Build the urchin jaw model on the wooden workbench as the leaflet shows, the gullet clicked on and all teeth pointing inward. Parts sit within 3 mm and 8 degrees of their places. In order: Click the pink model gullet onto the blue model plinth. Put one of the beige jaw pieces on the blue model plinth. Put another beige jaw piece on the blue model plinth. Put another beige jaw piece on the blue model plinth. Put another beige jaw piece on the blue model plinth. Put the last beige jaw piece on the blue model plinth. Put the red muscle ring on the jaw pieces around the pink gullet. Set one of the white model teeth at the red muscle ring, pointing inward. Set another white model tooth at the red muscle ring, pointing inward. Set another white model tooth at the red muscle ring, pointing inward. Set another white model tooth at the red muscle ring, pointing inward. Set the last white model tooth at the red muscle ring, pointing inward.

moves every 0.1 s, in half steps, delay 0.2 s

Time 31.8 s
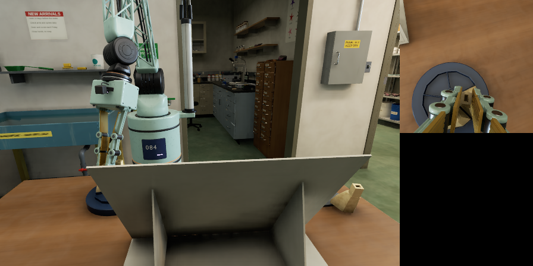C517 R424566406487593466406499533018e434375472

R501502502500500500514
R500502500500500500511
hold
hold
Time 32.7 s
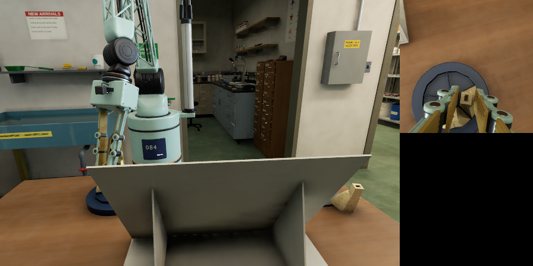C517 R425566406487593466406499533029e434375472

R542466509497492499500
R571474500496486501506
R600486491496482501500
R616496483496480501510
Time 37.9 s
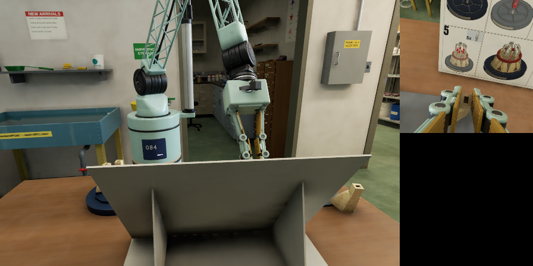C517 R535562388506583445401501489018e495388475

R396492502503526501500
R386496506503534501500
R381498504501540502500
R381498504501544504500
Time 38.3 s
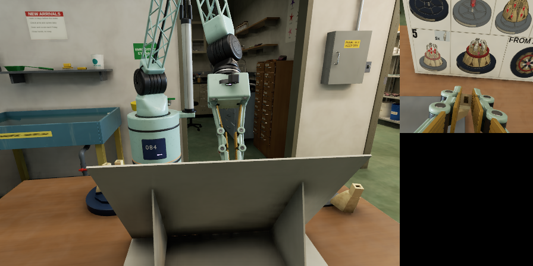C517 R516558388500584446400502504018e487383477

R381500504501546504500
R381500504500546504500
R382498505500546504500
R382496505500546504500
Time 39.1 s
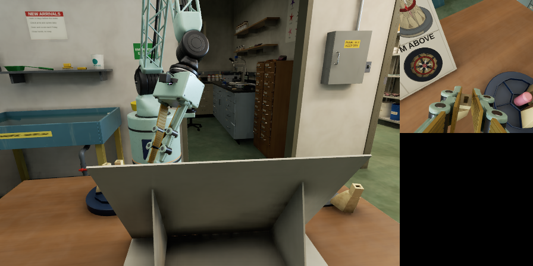C517 R464557390468584457423504564018e470379473

R409510519502528506500
R430516523502516506500
R453516523502508506500
R476514520
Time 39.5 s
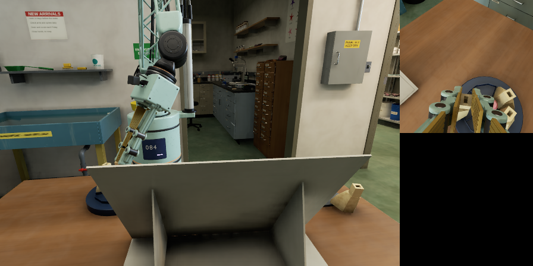C517 R442559394458584467441502581018e462380469

R492508512
R497504503
hold
hold
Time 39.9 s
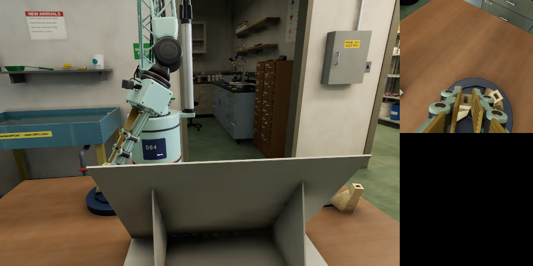C517 R438561397456584468442501582018e461381467

R498512501
R496524501499500498500
R497528499
R500520500
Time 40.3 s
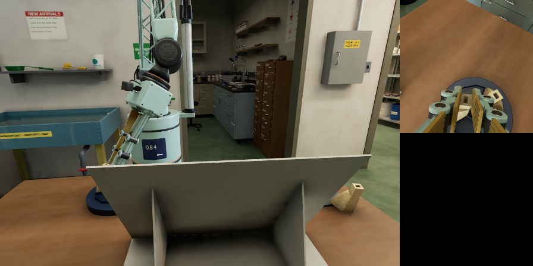C517 R437563397456584469443500582018e461382465

R500512500
hold
hold
R500502500502500499515
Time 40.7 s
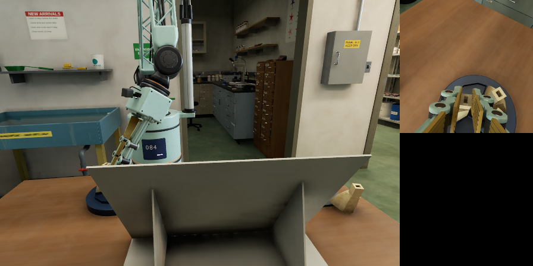C517 R437567397456584468443501582018e462384462

R500502500500500500512
hold
hold
R501498502
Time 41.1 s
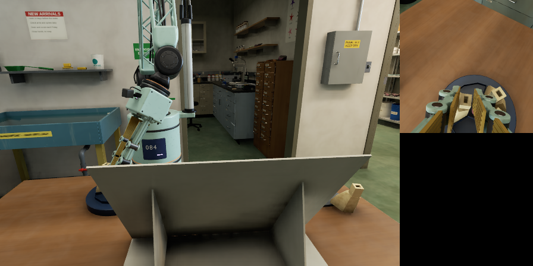C517 R437567397456584468443501582030e462385461

R509484505
R521470509
R549466511500494500500
R579472504499486498504
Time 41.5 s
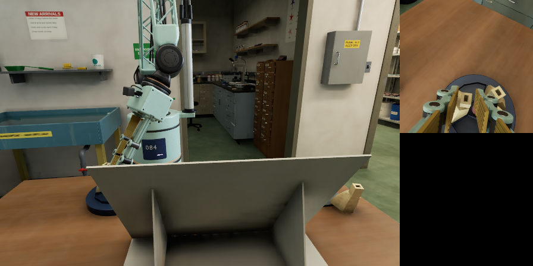C517 R438565398456584468443501582030e462384463

R606484495500480500500
R620496489503478503500
R626502487506478504500
R626502487505476502506
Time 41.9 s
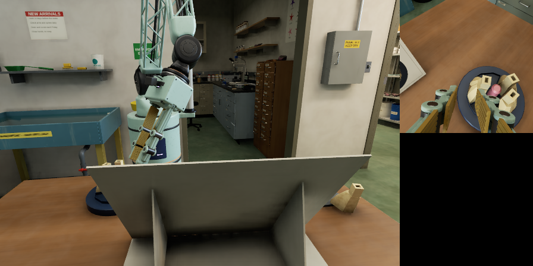C517 R457559398459584463434501575034e469380471

R625502485505476502500
R627502485507478502506
R626500487506478500500
R625500485506478498500
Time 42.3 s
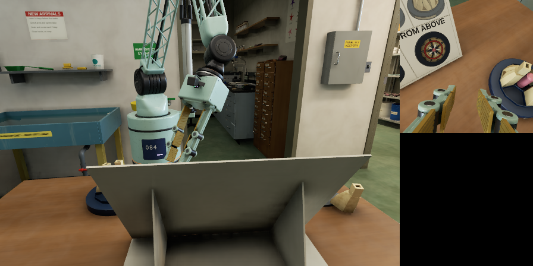C517 R485560395462583460422494562043e484384474

R627502485506480498500
R627502485507480497500
R625502485507480497500
R625500485507480495500
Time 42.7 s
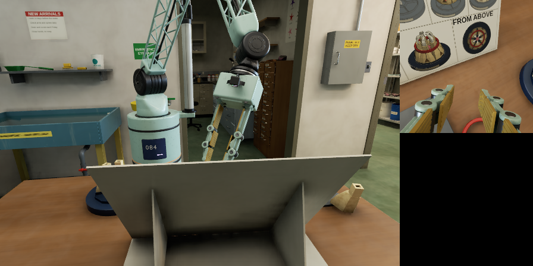C517 R513560392466585460414490550046e497389475

R627502485506482493500
R625500485506482493500
R625502485506482493500
R625502485505482491500
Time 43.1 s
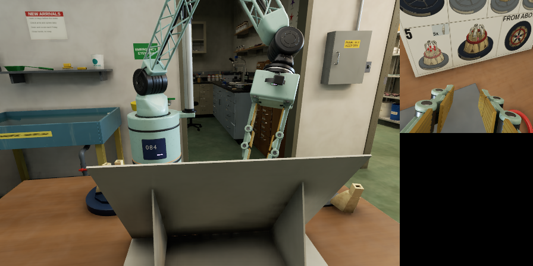C517 R541560390472588461408488538046e508395476

R625502485505482490500
R625500485505482490500
R626502483504482488500
R625502483501484487500
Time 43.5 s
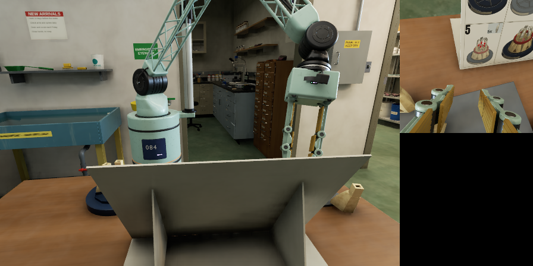C517 R569560387480591463404489526046e519402475

R610502485497486488500
R592506488496490489500
R560512489
R531520492498496494500
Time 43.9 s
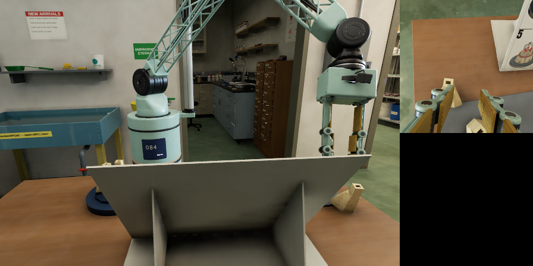C517 R595560385488592463401494516046e529411475

R511514496
hold
hold
hold
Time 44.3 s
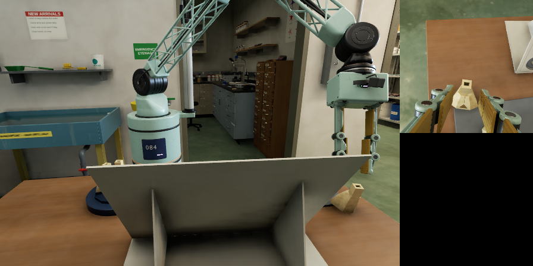C517 R601563384491592462401496514046e533416474

R500514494
R499528487501498502500
R500540483
R497540482
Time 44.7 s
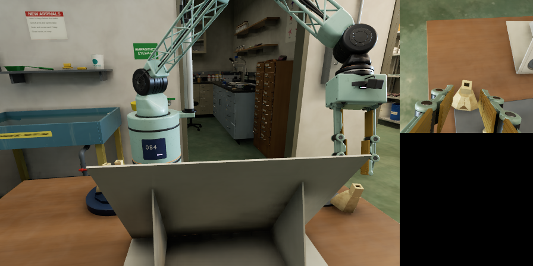C517 R601565383492592462401497514046e533416473

R497532486
R496524491
R499510496
hold
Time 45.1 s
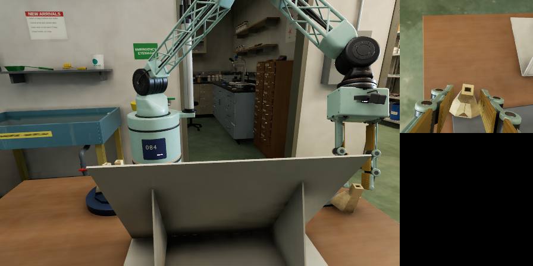C517 R601573379491592462401496513046e535422469

hold
R500500500498500501462
hold
R500500500
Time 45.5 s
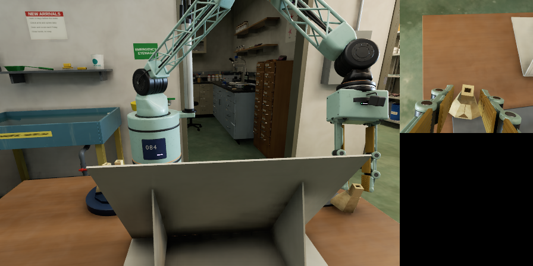C517 R600574379491592462401496513046e535422469

hold
hold
hold
R500498500
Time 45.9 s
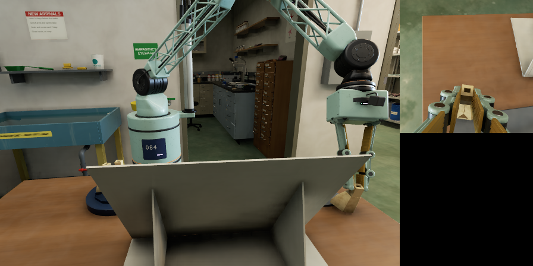C517 R600574379491592461401496513019e536422469

R500488500
R500476500
R498472501
R500478500
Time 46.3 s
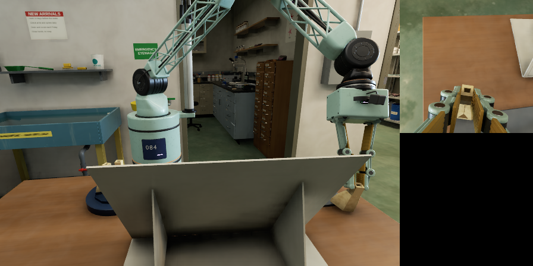C517 R600572379491592461401496513019e535422469

R500490500
hold
hold
R494484500
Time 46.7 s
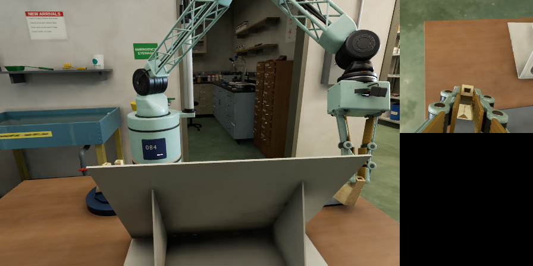C517 R600568379491592461401496513019e534419470

R482468503
R447470512503504503500
R412484517504510505500
R390494520505516507500
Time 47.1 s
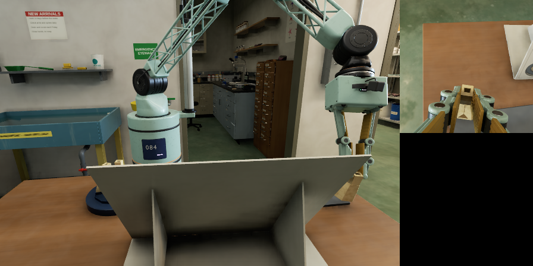C517 R597564380491592461401496513019e532417471

R382494523503520507500
R380496523501524508500
R380498523499528509500
R378496524497530510500
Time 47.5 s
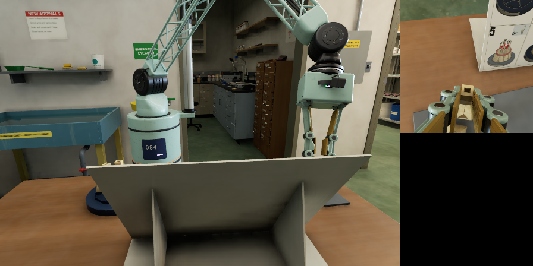C517 R573562384485592463403494525019e522406473

R380498521497530510500
R380496523497530508500
R380496523494530507500
R378496524494530507500
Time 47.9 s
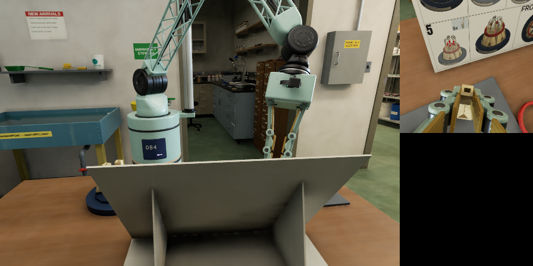C517 R546562389474590465411492544019e513399474

R378498524494530507500
R378498522494530507500
R380496523492530507500
R380496523492530507500
